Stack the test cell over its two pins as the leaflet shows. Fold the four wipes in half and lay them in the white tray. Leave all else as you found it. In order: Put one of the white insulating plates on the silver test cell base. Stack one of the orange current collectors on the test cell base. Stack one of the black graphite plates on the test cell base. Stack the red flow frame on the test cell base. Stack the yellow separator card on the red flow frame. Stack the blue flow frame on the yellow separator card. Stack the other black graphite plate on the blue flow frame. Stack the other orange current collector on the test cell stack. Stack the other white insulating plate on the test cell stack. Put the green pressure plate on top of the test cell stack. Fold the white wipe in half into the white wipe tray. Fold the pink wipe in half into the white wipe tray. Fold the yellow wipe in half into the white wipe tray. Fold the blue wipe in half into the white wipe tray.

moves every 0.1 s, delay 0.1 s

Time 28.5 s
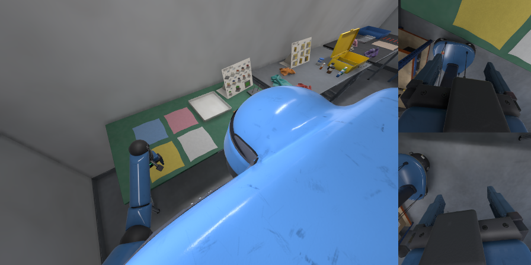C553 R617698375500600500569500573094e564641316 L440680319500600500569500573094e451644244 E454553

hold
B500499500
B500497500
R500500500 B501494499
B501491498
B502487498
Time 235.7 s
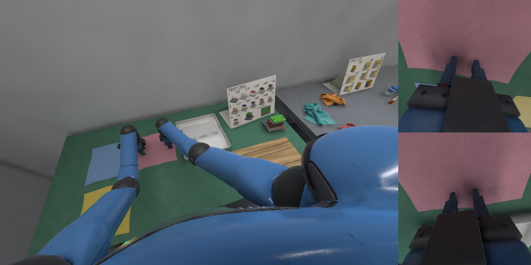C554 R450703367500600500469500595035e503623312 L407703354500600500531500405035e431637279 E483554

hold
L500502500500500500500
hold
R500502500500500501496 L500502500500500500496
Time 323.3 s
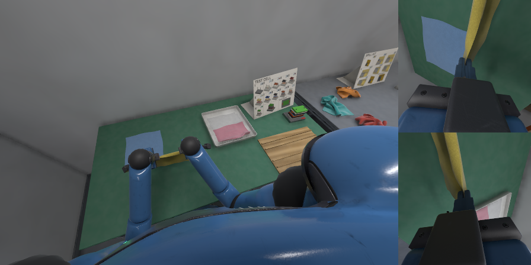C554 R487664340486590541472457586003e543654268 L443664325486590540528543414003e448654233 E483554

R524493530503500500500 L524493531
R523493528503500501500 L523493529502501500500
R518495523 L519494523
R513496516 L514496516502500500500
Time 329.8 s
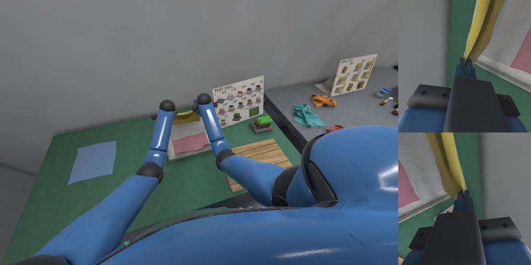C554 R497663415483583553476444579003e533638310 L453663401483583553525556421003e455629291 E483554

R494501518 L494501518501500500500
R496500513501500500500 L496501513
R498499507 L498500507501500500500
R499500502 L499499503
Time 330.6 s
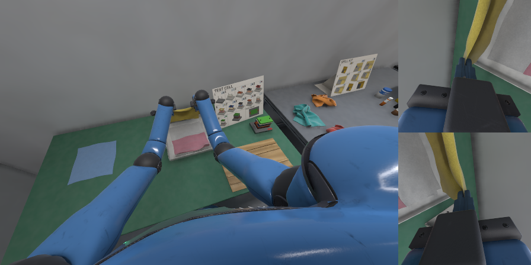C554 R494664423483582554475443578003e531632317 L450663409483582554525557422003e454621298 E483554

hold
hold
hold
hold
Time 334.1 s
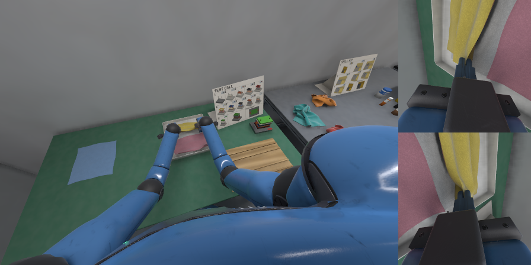C554 R501693402483582554475443578003e538647295 L456693389483582554525557422003e455639278 E483554

R502508494 L502509493
R502507493 L502508493
R502505492 L502505493
R502503493 L502502492
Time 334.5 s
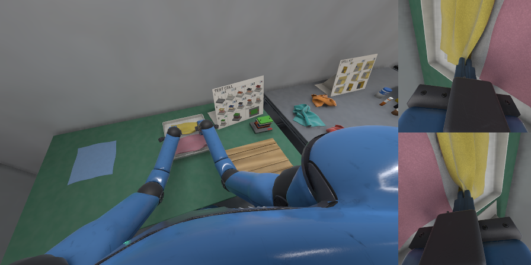C554 R502697399483582554475443578003e539648292 L457697386483582554525557422003e455641275 E483554

R502502493 L502502492
R502501493 L502501494
R501500495 L501500496
R501499498 L500500497
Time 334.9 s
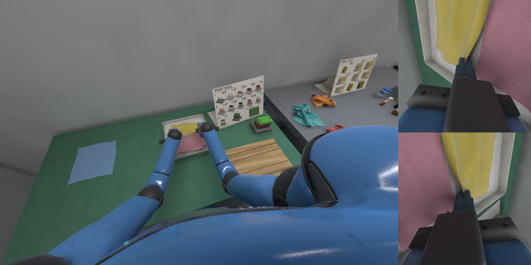C554 R502698396483582554475443578003e540649289 L459697383483582555525557422003e456642272 E483554

hold
hold
R500500499
hold
hold
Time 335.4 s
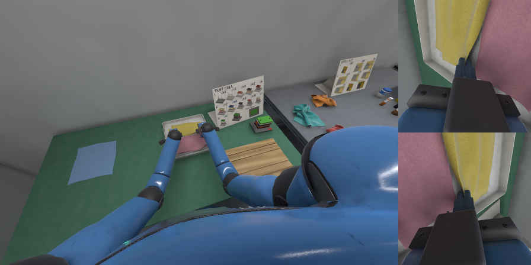C554 R503698395483582554475443578003e541650288 L459698382483582554525557422003e455643271 E483554

hold
L500499500500500500513
hold
hold
L500500499
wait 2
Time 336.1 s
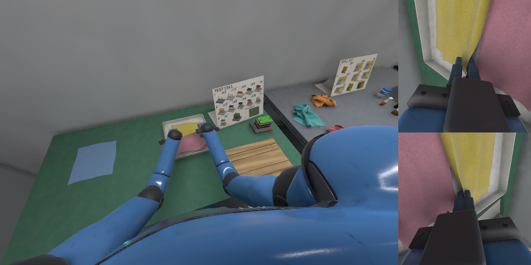C554 R503698395483582554475443578003e541650288 L459697382483582554525557422016e455643271 E483554

hold
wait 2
L501499499498500500513
L501498498494500498500
L501497497490500497526
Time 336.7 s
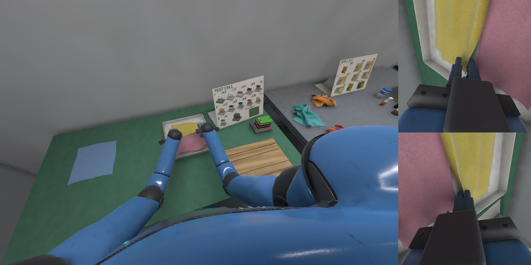C554 R503697395483582554475443578003e541650288 L459697382483583553525555420016e456643272 E483554

L501496497487500496500
L502496496485500496520
L502496496485500496500
L502498495485500495513
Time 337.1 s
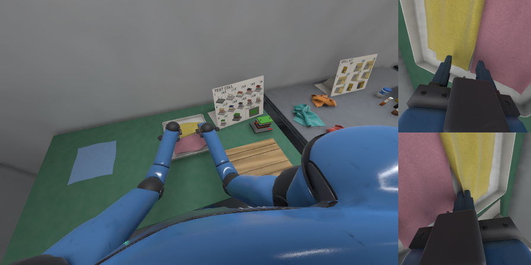C554 R503698395483582554475443578003e541650288 L459696380489593535528537411054e455638279 E483554

L502500494484500495500
L502501493484500495510
L502501494485500496500
L502502494486500496503
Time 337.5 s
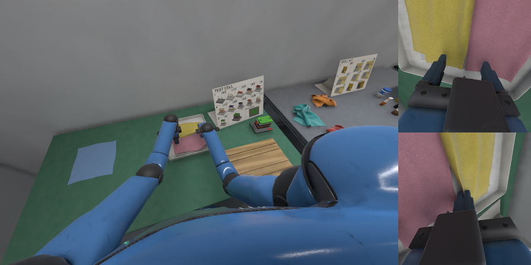C554 R503697395483582554475443578003e541650288 L460696378496599512530513405077e455629290 E483554

L501502496491500497500
L500502497495500498500
L500503498
L501504500
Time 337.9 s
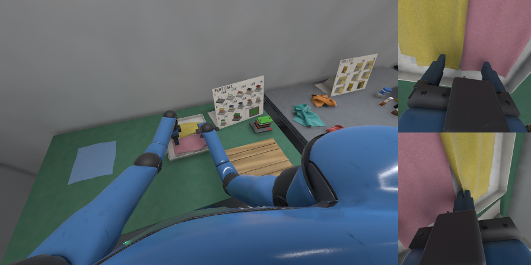C554 R503698395483582554475443578003e541650288 L461697376500600500530500405080e454621298 E483554

L501504500
L500504500
L500504500
L500503500
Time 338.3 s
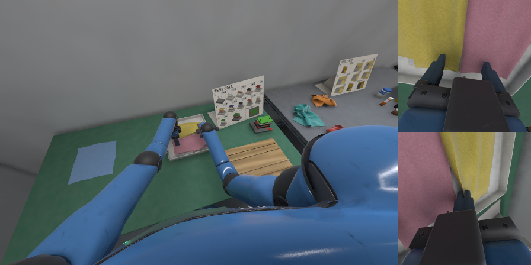C554 R503698395483582554475443578003e541650288 L461699376500600500530500405080e454620299 E483554

L500503500
L500503500
L500502500
hold
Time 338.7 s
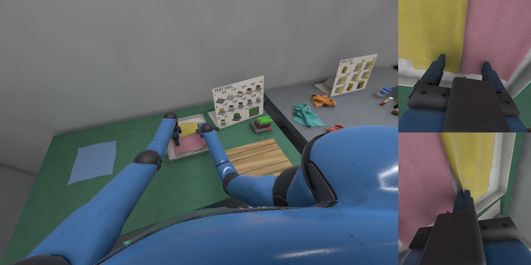C554 R503697395483582554475443578003e541650288 L461701376500600500530500405080e454619300 E483554

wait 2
L500500499
hold
L500500499
L501500498
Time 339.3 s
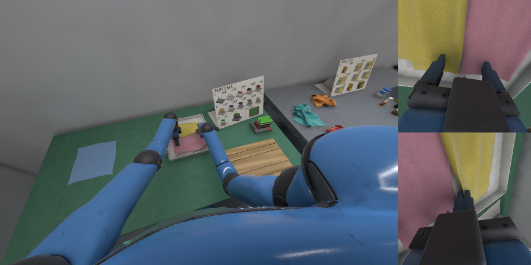C554 R503698395483582554475443578003e541650288 L461701376500600500530500405080e454619300 E483554

L501500497
L501499497
L501499497
L501500497
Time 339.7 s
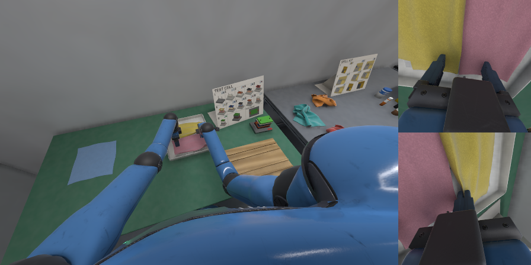C554 R503698395483582554475443578003e541650288 L461701375500600500530500405080e454620298 E483554

L501500497
L501500497
L501500497
hold
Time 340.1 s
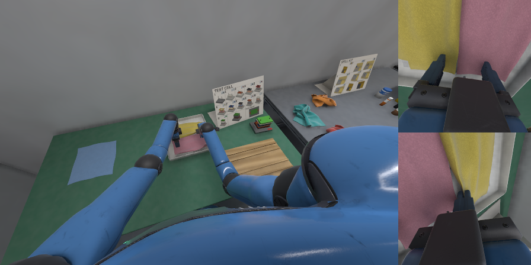C554 R503698395483582554475443578003e541650288 L462701374500600500530500405080e454622297 E483554

L500500498
hold
hold
hold
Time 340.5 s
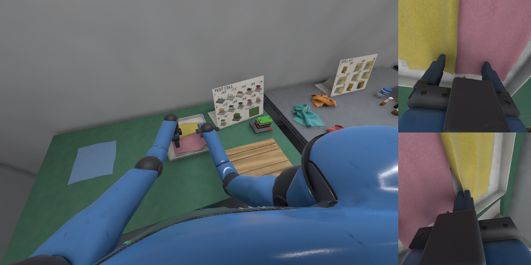C554 R503698395483582554475443578003e541650288 L462701373500600500530500405080e454624296 E483554

hold
L500500500
L500501500
hold
L500501499
L501501498
L501500497
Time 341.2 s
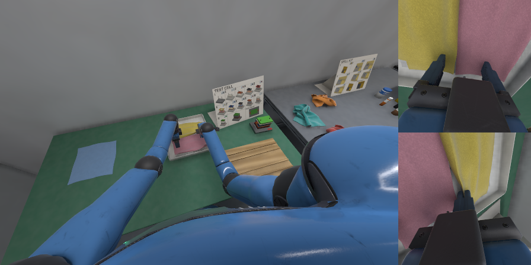C554 R503697395483582554475443578003e541650288 L462701373500600500530500405080e454623296 E483554

L501500496
hold
L501500497
L501500497
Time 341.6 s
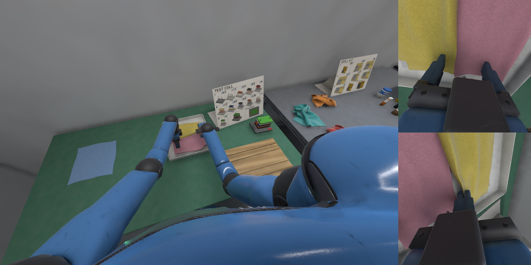C554 R503698395483582554475443578003e541650288 L462701372500600501530500405080e455625294 E483554

L501501497
L500500498
L500500498
hold
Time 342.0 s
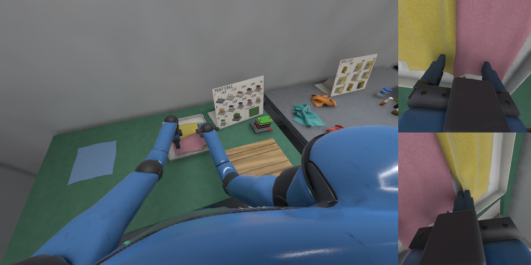C554 R503697395483582554475443578003e541650288 L462701371500600500530500405080e455626293 E483554

hold
R500500500500500500513
hold
hold
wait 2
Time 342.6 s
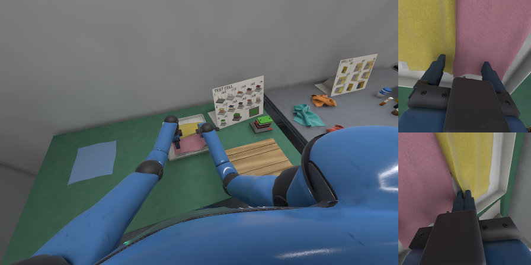C554 R503698395483582554475443578013e541650288 L462701371500600500530500405080e455627293 E483554

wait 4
R500499499
R500498498 L500499500
R501496497500500500503 L500498500
R502494496 L500497500
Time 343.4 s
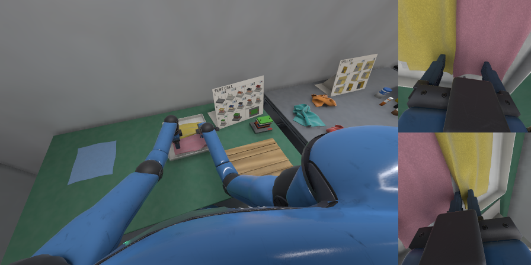C554 R503697395483582554475443578016e541650288 L462701371500600500530500405080e455627293 E483554

R502492495500500500505 L500495499500500500497
R501490495 L500493499
R501489495499500500509 L500492499
R502487496498500499500 L500491500
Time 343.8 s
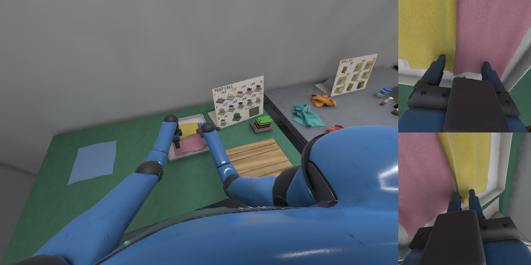C554 R503694393483582554475443578021e541650286 L462699371500600500530500405077e455627292 E483554

R502486496496500499504 L500491500
R502485497496501499500 L499491500
R502486499496502500500 L498492499499500500496
R501490502496505502500 L495492498
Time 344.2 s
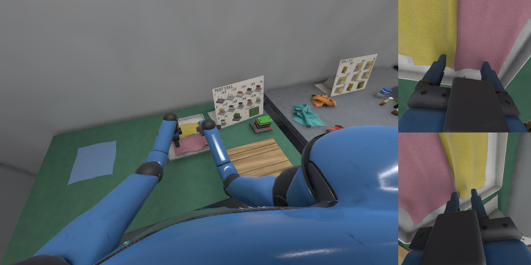C554 R504688391484585551475447581029e541650287 L462696371500600500530500405077e454628291 E483554

R501493504496509503503 L492492496500500500500
R500497506496512505500 L490494494
R499499508496514506500 L488495493500500500496
R500500509496515506500 L486495493
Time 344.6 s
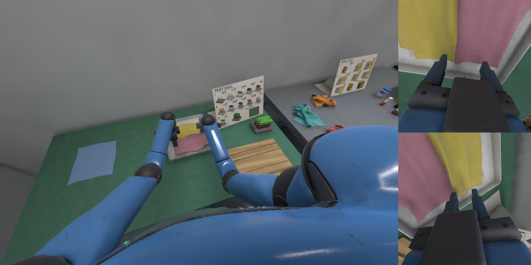C554 R505685393486587547488451586032e540649291 L459692369500600500530500405073e453630290 E483554

R500500509497515506500 L484495493
R500501509497515506500 L484496493
R500500509497515507503 L484495493500500500496
R500499508497515507500 L483496493
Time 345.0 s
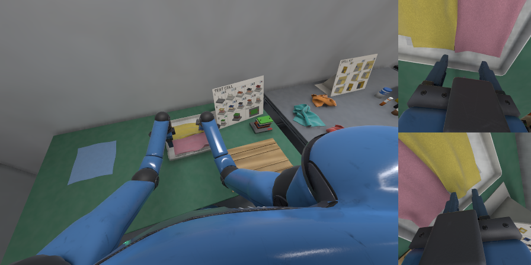C554 R504685397489588545513456589032e538646296 L453690366500600500530500405069e450633286 E483554

R500500508497515506500 L483497493
R500500509496515506500 L481498493
R500500509496515506504 L480499494
R500500509497515506500 L479499494
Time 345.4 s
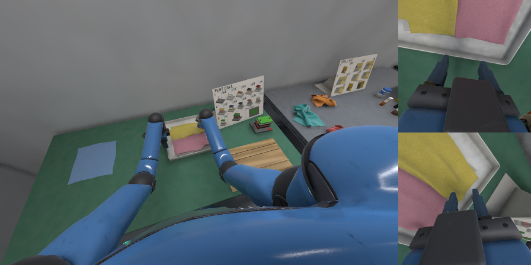C554 R504685401490590543537463585035e537644301 L445689363500600500530500405065e447636283 E483554

R500500509497515506500 L479499494500500500497
R500500508496515507500 L479499494
R499499508497515507500 L479499494
R500500508497515506500 L478500494
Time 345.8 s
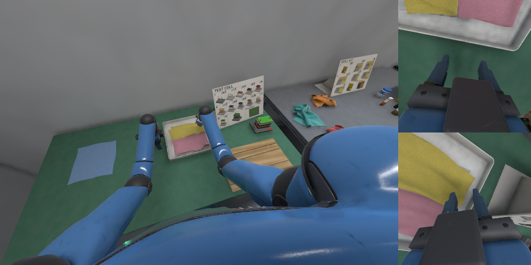C554 R504686405491591540559472576036e535641306 L436689360500600500530500405065e443637281 E483554

R500500509496515506503 L479500495500500501496
R500500509496515507500 L479499495
R499500509497515507500 L479499494
R499500508497515506500 L479500494
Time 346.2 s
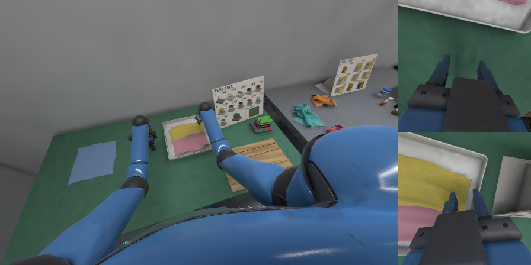C554 R504686409491592537578483561038e534638311 L426689358500600500530500405061e440638279 E483554

R499499508497515506500 L480500494
R499500508496515506500 L484499496
R499500508497514506500 L487499497
R500499506498511505500 L491499498
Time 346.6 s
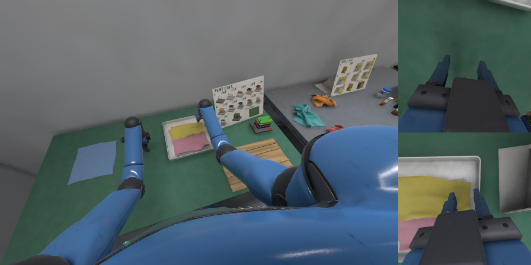C554 R504686413491594534591494542039e533634316 L418689355500600500530500405061e436638278 E483554

R501500504498507503500 L495500498
R500499502499504502500 L498500499
hold
R500500500
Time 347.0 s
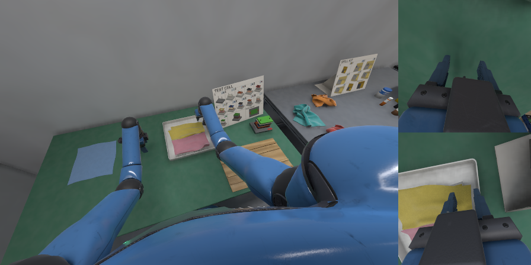C554 R503686415490594533595500530039e533631319 L415689355500600500530500405061e435638278 E483554

hold
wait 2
L500499499 B500504500
B502513500
B504526499
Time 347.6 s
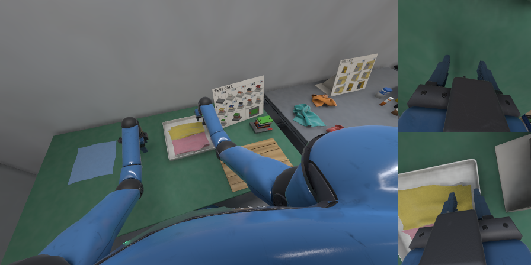C554 R503686415490594533595500530039e532631319 L415688355499600500530500405061e435638277 E483554

B505539498
B506549498
L495501499500500499500 B508556498
B508559498
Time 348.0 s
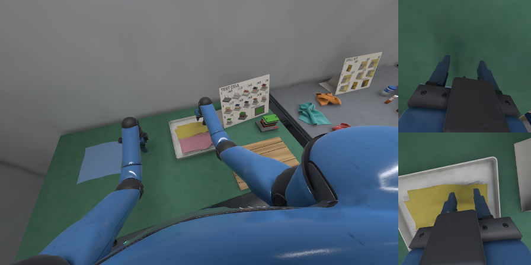C554 R503686415489594533595500530039e532631319 L414688354499600500530500405061e434638277 E483554

B508559498
B507554498
B507547498
B505536498
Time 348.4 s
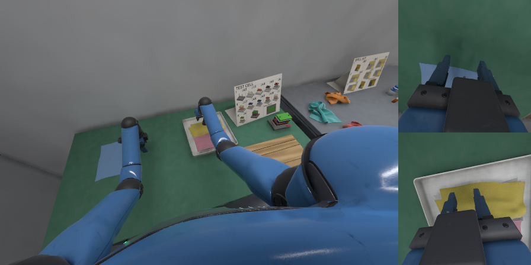C554 R504686415490594533595500530039e534631319 L415689355500600500530500405061e436638278 E483554

B503524499
B501510500
hold
hold
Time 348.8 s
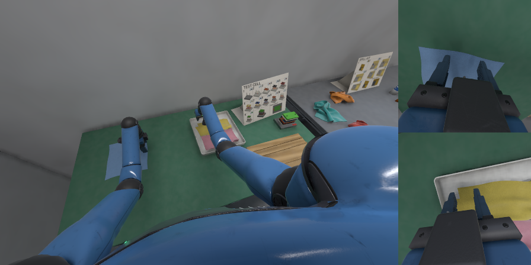C554 R504686415490594533595499530039e535631319 L416689355500600500530500405061e437638278 E483554

hold
hold
hold
hold
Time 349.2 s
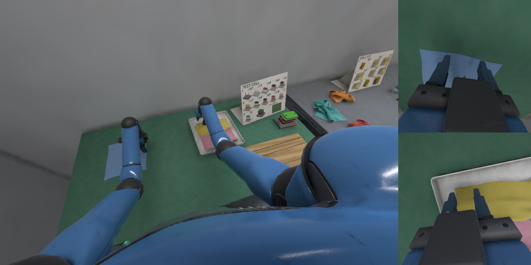C554 R503686415490594533595500530039e532631319 L414688355500600500530500405061e434638278 E483554

hold
hold
R501501500
R500502501
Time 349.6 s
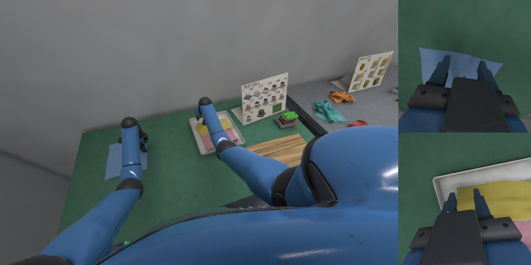C554 R503686415490594533595500530039e533631319 L415688355500600500530500405061e435638278 E483554

R498506502499500500500
R498510504
R499513505498499499500
R500514506
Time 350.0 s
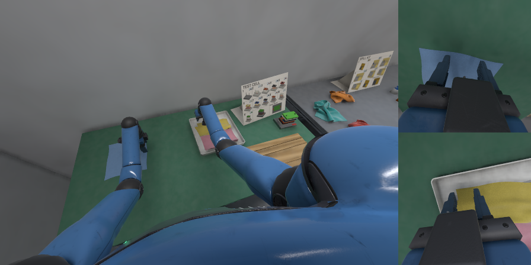C554 R503689416490594532595500530039e533630321 L415688355500600500530500405061e435638278 E483554

R499515506498500500500
R499515505498500500500
R499513505
R499511504499500499500
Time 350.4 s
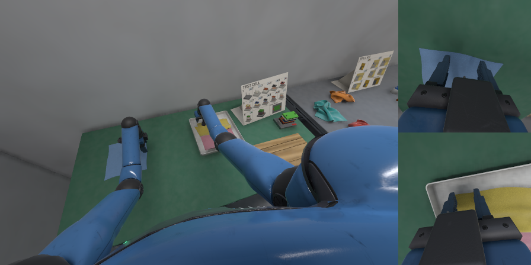C554 R502696418490595529595500531039e531624327 L415688355500600500530500405061e435638278 E483554

R499508502
R500505500
R500504499
R500504499
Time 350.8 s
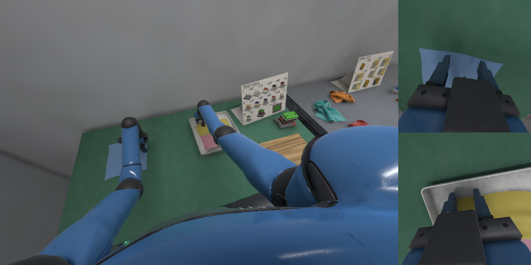C554 R502700420491596528595500531039e530619330 L415688355500600500530500405061e435638278 E483554

R500503500
R500503500
hold
hold
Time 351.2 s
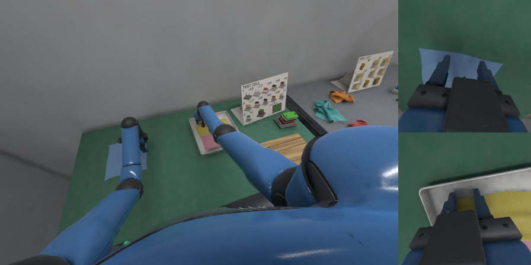C554 R502701420491596528595500531039e529617332 L415688355500600500530500405061e435638278 E483554

hold
R501502500500500500497
R501502500500500500493
R502502500
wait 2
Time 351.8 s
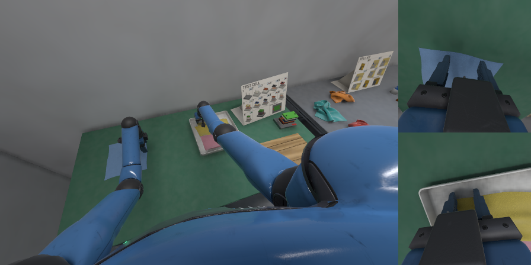C554 R503701420491595528595500531032e529617332 L415688355500600500530500405061e435638278 E483554

R502502499499500500495
hold
R502502500500500500497
hold
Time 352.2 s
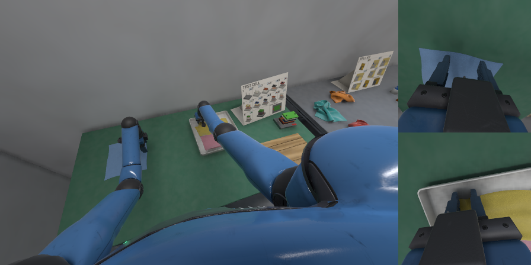C554 R503701420491596528595500531024e530616332 L415688355500600500530500405061e435638278 E483554

R502502499500499500497
R502502499
R502502499500500500497
R502502499
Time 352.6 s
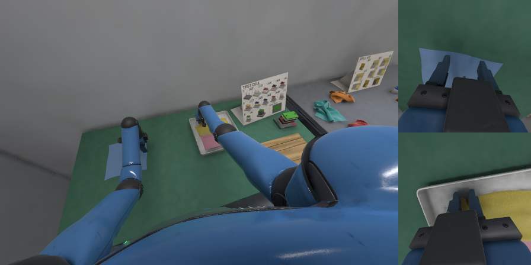C554 R503701420491595528595500532018e530617332 L415688355500600500530500405061e435638278 E483554

R502502499499500500497
R502502500
R502502500500500500497
hold
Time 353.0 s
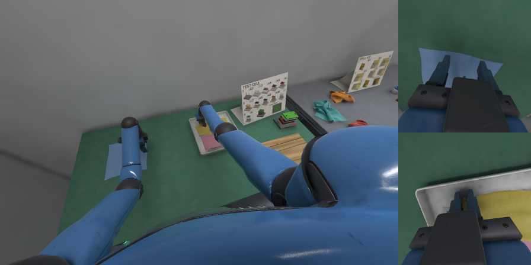C554 R504701421490596528595500531012e530616333 L415688355500600500530500405061e435638278 E483554

R502502499500500500497
hold
R502503499499500500503
R501503499499500500495
